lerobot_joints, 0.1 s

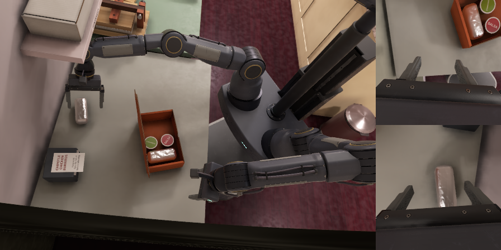R joints 24 69 24 18 -10 80 -94, 716 -362 59, 31 44 -85, 93 -32 17, 106. L joints -4 22 11 98 -18 48 -20, 509 125 152, 26 -23 -94, -67 -75 0, 70. Torso joints 394. Base. Camera 737 200 1027, -32 -29 -90, -86 49 15
{"right_j1.pos": 24.1, "right_j2.pos": 68.7, "right_j3.pos": 23.9, "right_j4.pos": 17.9, "right_j5.pos": -10.3, "right_j6.pos": 79.6, "right_j7.pos": -94.5, "right_grip.pos": 97, "left_j1.pos": -3.7, "left_j2.pos": 22.3, "left_j3.pos": 10.9, "left_j4.pos": 97.6, "left_j5.pos": -18.0, "left_j6.pos": 48.5, "left_j7.pos": -20.4, "left_grip.pos": 64, "t1.pos": 394.1, "forward.pos": 0.0, "left.pos": 0.0, "turn_left.pos": 0.0}

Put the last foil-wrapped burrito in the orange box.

{"right_j1.pos": 24.1, "right_j2.pos": 68.8, "right_j3.pos": 23.9, "right_j4.pos": 17.5, "right_j5.pos": -10.3, "right_j6.pos": 79.6, "right_j7.pos": -94.4, "right_grip.pos": 97, "left_j1.pos": -3.7, "left_j2.pos": 22.4, "left_j3.pos": 10.9, "left_j4.pos": 97.5, "left_j5.pos": -18.0, "left_j6.pos": 48.5, "left_j7.pos": -20.5, "left_grip.pos": 64, "t1.pos": 394.0, "forward.pos": 0.1, "left.pos": 0.0, "turn_left.pos": 0.0}
